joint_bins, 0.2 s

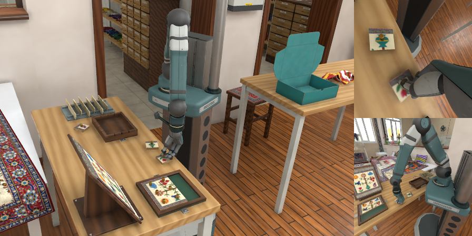R joints -39 29 128 23 -137, 379 215 24, 60 -5 -80, -80 6 -60, 0, tips 45 49 118, 20 43 118, 5 41 112. Torso joints 630. Base. Camera 1399 936 864, -74 -49 -46, -58 82 5

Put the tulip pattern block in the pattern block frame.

127 120 125 139 134 0 128 128 128 128 128 128 128 128 128 128 128 128 128
